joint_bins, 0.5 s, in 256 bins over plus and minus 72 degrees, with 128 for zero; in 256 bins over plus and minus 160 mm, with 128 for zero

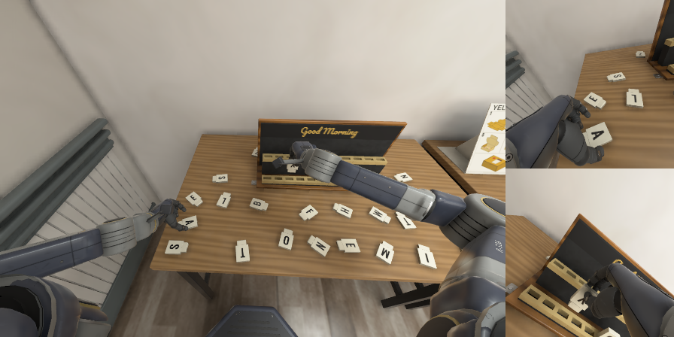R joints 41 76 -92 100 25 -63 69, 598 -128 947, 32 1 -95, 95 4 32, 3, tips 18 50 119, 22 69 126, 4 69 126, -10 40 66, -21 39 60. L joints 85 86 -128 122 15 -34 109, 410 256 846, 15 -40 -91, -93 -36 0, 39, tips 15 -10 124, 15 -83 125, 6 -44 74, -10 -41 66, -21 -39 59. Torso joints 555. Base. Camera 113 4 1417, 69 3 -72, 4 -100 0

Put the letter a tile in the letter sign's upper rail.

129 117 119 128 98 131 139 0 128 128 128 128 128 128 128 128 128 128 128 128 128 128 128 129 123 125 125 124 129 127 102 128 128 128 128 128 128 128 128 128 128 128 128 128 128 128 128 128 128 128
